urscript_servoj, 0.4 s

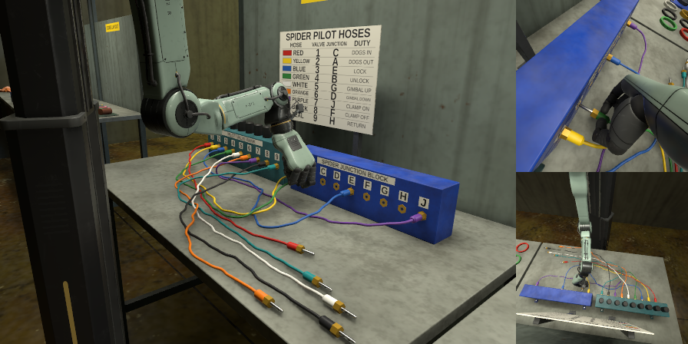R joints -36 -3 100 -19 -92 107, 446 199 53, 4 39 -92, 36 -86 -35, 3, tips 22 40 128, 24 70 130, 8 54 76, -14 52 68. Torso joints 813. Base. Camera 69 -822 415, 24 93 -29, 97 -25 0
servoj([-0.6230, -0.0495, 1.7415, -0.3251, -1.6029, 1.8617])
rq_move(249)
set_thumb([0.022, 0.040, 0.128])
set_index([0.024, 0.070, 0.130])
set_middle([0.008, 0.054, 0.076])
set_ring([-0.014, 0.052, 0.068])
set_torso([0.813])
set_base([0.000, 0.000, 0.0000])

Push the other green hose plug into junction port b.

servoj([-0.6195, -0.0297, 1.7196, -0.3259, -1.5988, 1.8593])
rq_move(255)
set_thumb([0.025, 0.049, 0.124])
set_index([0.025, 0.062, 0.127])
set_base([0.000, 0.000, 0.0004])
